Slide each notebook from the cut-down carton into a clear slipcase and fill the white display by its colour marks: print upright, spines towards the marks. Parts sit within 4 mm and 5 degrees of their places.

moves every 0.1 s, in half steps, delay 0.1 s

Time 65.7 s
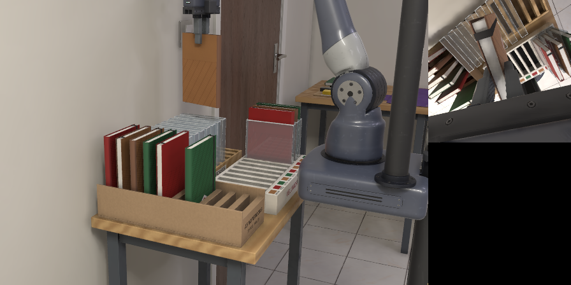C517 R492540649500600500564500577017e559478598

R505536564503470501500
R505532547500478500500
R504516522500488500500
hold
R501496497
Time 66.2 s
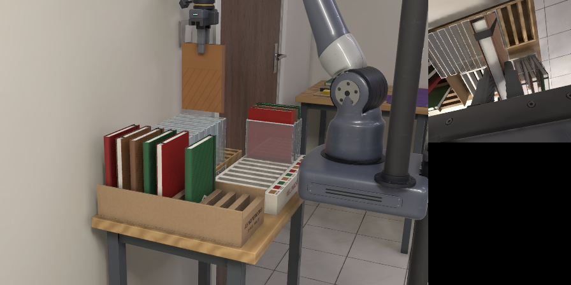C517 R493548665500600500542500591017e555483607

hold
hold
hold
R503496497
hold
hold
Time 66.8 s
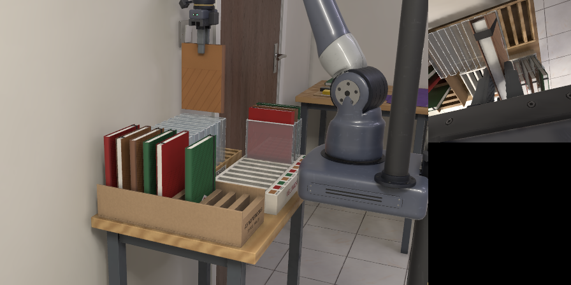C517 R493548665500600500542500591017e555483607

hold
R501508497
R499520498
R500522500
R502520499
R504532499
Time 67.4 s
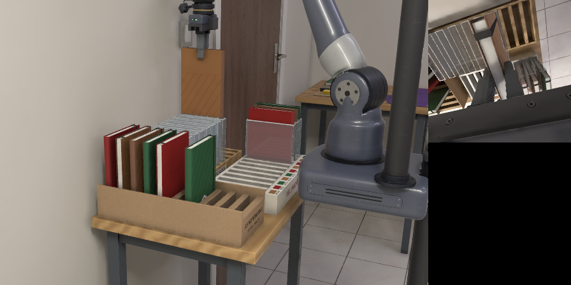C517 R492552665500600500542500591017e554483607

R502550499
R502568499
R502580499
R502588499
R504588499
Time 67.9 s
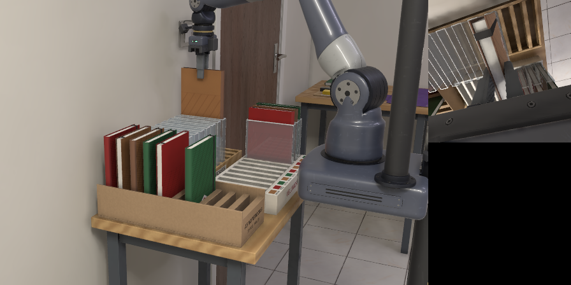C517 R492570665500600501542500591017e552485609

R504584499
R504582499
R502568499
R502548499
R502530499
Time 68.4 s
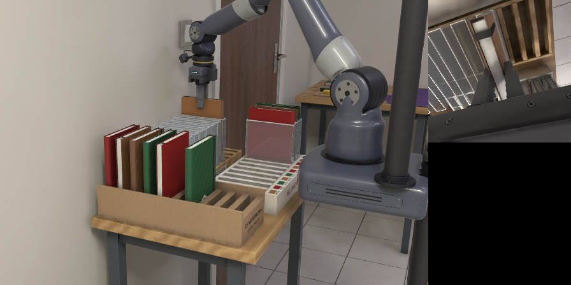C517 R492592665500600500542500591017e547491614

R502516499500500500514
R502504499
hold
hold
hold
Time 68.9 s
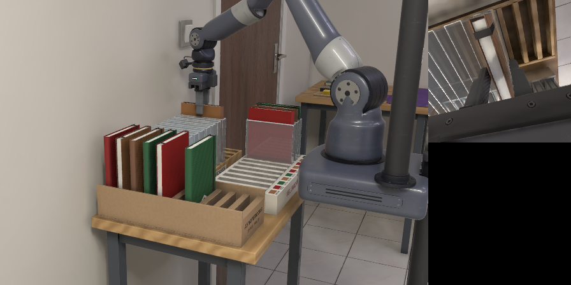C517 R492596665500600500542500591031e545492616

hold
R502512499
R504524499
R504534499
R502536499
R502530499
R502520499500500500490
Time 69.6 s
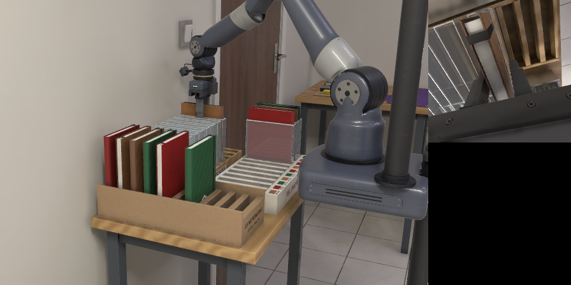C517 R493603665500600500542500591031e543495617

hold
hold
R500498500
R500496500
R500480500500500500497
R502460499
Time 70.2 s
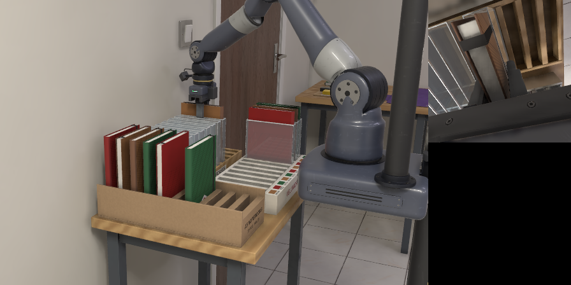C517 R493606665500600500542500591023e542496618

R504430499
R511412494
R530422484
R555452475
R584480462
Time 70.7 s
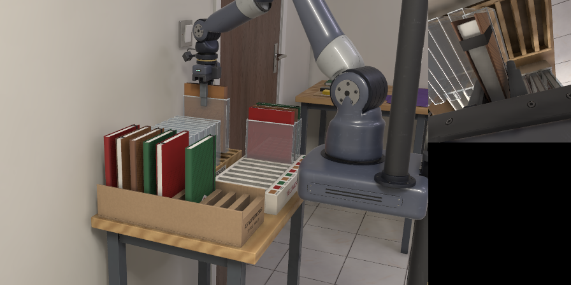C517 R497589662500600500542500591023e549488613

R603494451
R614498445
R616500444500500500500
R615500447
R610500451
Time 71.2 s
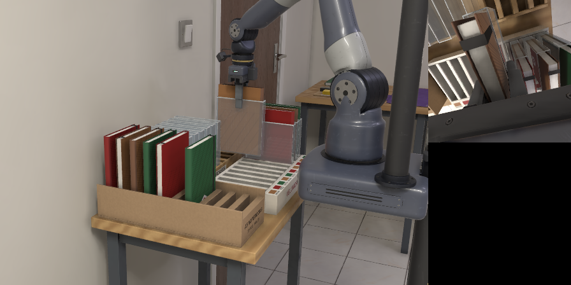C517 R525588649500600500542500591023e567476601

R589498458
R562498471
R531498486
R511498496
hold
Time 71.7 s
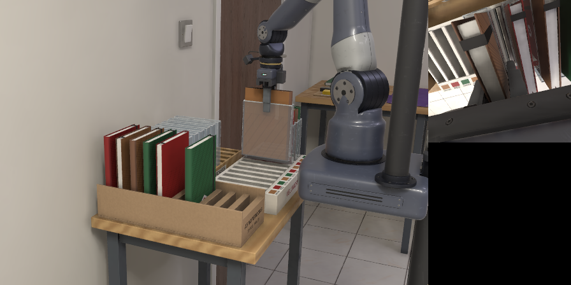C517 R543588641500600500542500591023e579471591

hold
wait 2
R499496503
hold
hold
R500498500
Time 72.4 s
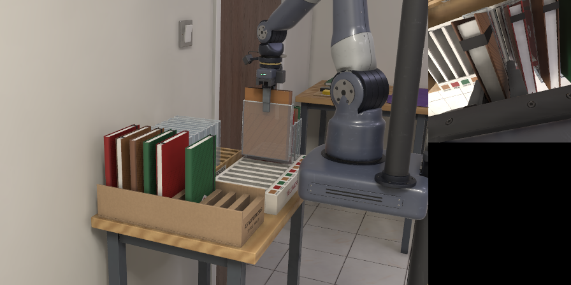C517 R542588641500600500542500591023e578471591

hold
R500500500
R502508499
R502520499
R500522500
R500520500
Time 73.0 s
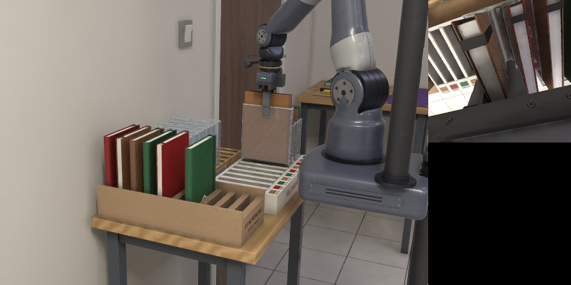C517 R542592641500600500542500591023e577472593

R502524499
R502534499
R502544499
R502546499
R502530499
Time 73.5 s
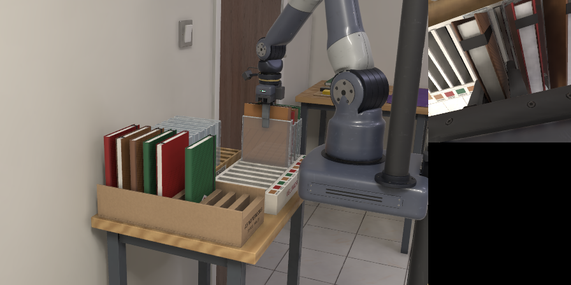C517 R542602641500600500542500591023e572474600

R502516499500500500505
R502506499
hold
hold
hold
R499476498
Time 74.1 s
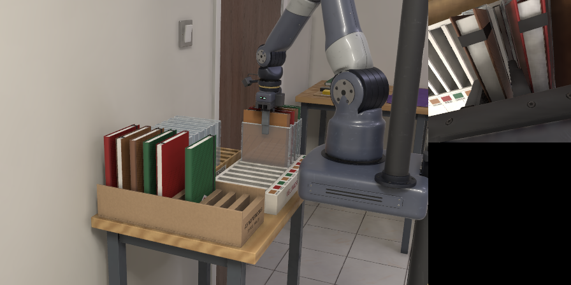C517 R543606641500600500542500591028e570476603

R499450498
R500418500
R499398498
R491406488500494500500
R480430475500486500500
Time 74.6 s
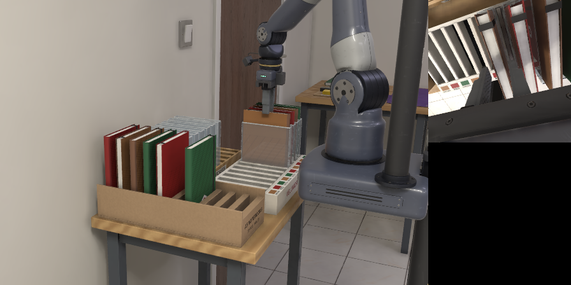C517 R542587640500600501541500591028e578471592

R459462453500470500500
R440488431500458500500
R426500416500450500500
R420504412500446500500
R419506408498444501500
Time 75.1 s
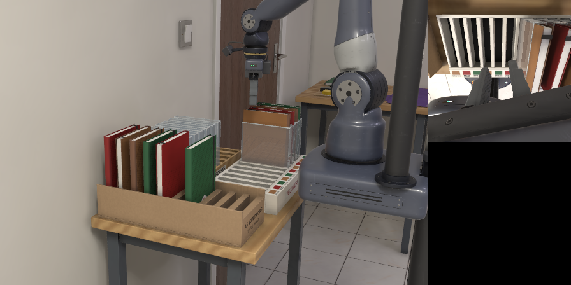C517 R527580624500600501508499600028e581470583

R419506408498444501500
R417506409498444501500
R419506408498444501500
R419506408498444501500
R419506408500444500500
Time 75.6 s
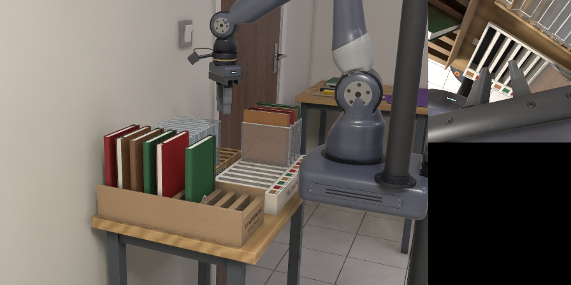C517 R505581600500600501457499590028e571471581

R417506409500444500500
R417506409498446501500
R420506412498446501500
R424506415498448501500
R441506432498458501500
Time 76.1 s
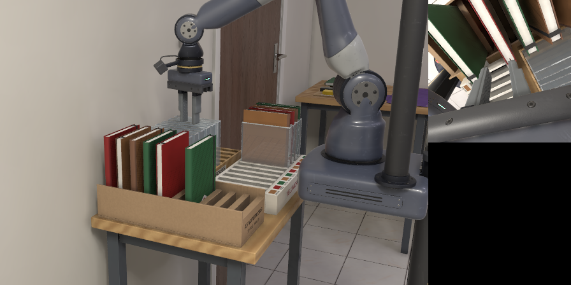C517 R483583575501600501418500558028e555476575

R459504453499470503500
R481500477499486503500
hold
R501500502
R501500504500500500500
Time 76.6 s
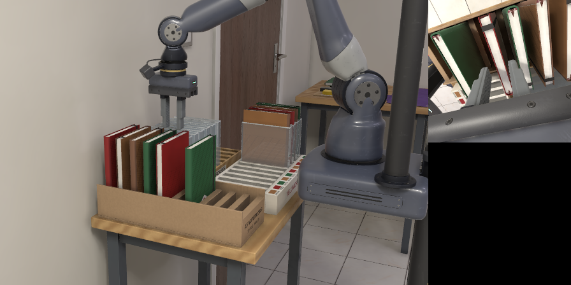C517 R475583566500600501409499542028e547480571

R501502502
R503516501
R502532499
R503546501
R503550501
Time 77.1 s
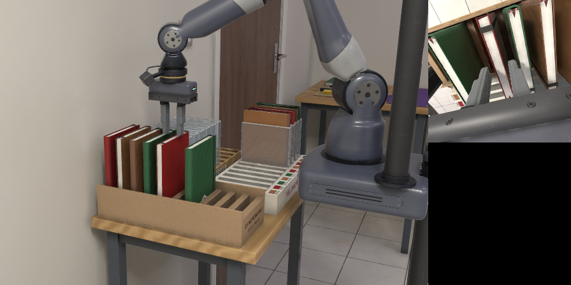C517 R475588566500600501409500542028e545481571

R503542501
R503526501500500500484
R501508502
hold
hold
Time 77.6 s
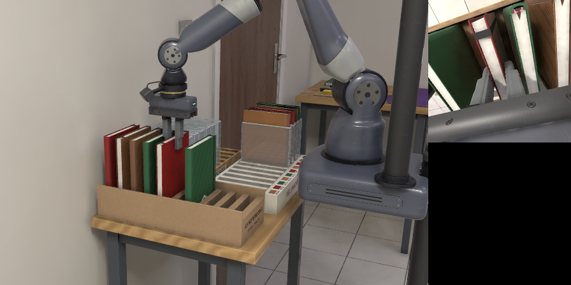C517 R475597566500600501409500542017e541484570

R503496501
R503482501
R503460501498500501495
R500432500
R502410499
R502390499
